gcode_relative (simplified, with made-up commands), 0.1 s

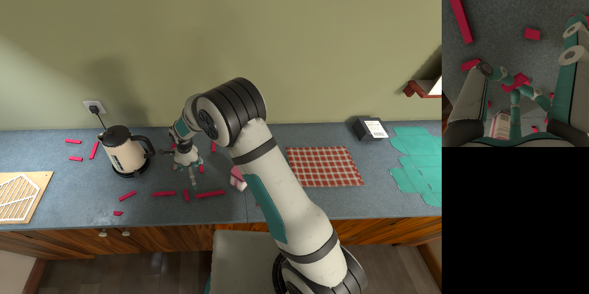R 497 366 79, 4 2 -100, 64 -76 1, 17, tips 0 -17 133, 107 -34 134, 10 13 132, -9 13 133, -107 -34 134. Base. Camera 16 194 905, 59 3 -81, 6 -100 0

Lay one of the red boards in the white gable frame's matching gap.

G91 G1 X-23.4 Y15.3 Z-0.3 A0.1 B-0.1 C-3.1 S15.4
